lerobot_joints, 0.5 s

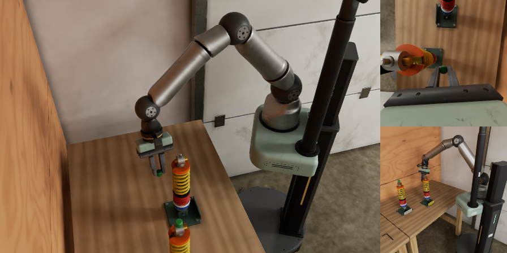R joints -33 35 13 90 12 54 -90, 426 429 233, -17 25 -95, 81 59 1, 19. Torso joints 534. Base. Camera 157 1212 1168, 15 -73 -67, -98 -21 0
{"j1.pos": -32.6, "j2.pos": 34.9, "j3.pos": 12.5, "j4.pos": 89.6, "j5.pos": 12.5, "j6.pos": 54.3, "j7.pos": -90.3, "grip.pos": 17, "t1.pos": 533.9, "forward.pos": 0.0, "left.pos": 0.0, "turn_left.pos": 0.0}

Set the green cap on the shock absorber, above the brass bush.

{"j1.pos": -37.2, "j2.pos": 23.2, "j3.pos": 7.9, "j4.pos": 91.5, "j5.pos": 14.6, "j6.pos": 58.9, "j7.pos": -71.9, "grip.pos": 0, "t1.pos": 533.6, "forward.pos": -0.1, "left.pos": 0.1, "turn_left.pos": 0.0}
